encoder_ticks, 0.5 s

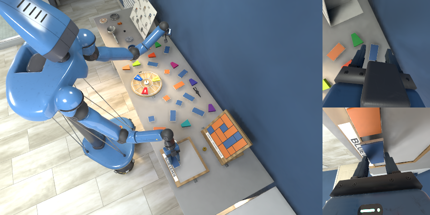R joints 9 25 91 -26 -99 50, 605 -396 873, 19 -46 -87, 92 39 -1, 46. L joints 35 51 64 -22 -89 37, 604 691 993, 12 55 -83, 98 -22 0, 59. Torso joints 607. Base. Camera 532 -764 2178, 0 51 -86, 100 -3 -2
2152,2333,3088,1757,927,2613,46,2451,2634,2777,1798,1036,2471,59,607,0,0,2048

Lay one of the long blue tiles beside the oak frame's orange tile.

2151,2322,3074,1758,948,2624,36,2451,2634,2777,1798,1036,2471,59,608,0,0,2048
